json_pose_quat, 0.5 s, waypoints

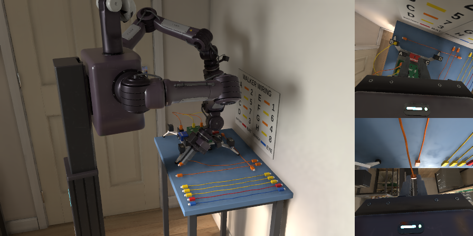R 307 -45 65, -69 -2 -72, 2 -100 0, 12. L 574 164 266, 27 3 -96, 10 -99 0, 19. Base. Camera -182 -1215 789, 34 86 -38, 93 -37 -2
{"right": {"position": [0.307, -0.045, 0.065], "rotation": [0.004, 0.928, 0.011, -0.372], "gripper": 0.012}, "left": {"position": [0.574, 0.164, 0.266], "rotation": [0.006, -0.989, -0.051, -0.135], "gripper": 0.019}, "base": [0.000, 0.000, 0.000]}

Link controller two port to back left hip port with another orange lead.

{"right": {"position": [0.321, -0.069, 0.073], "rotation": [0.028, 0.967, 0.117, -0.226], "gripper": 0.000}, "left": {"position": [0.575, 0.158, 0.262], "rotation": [0.006, -0.988, -0.047, -0.146]}}
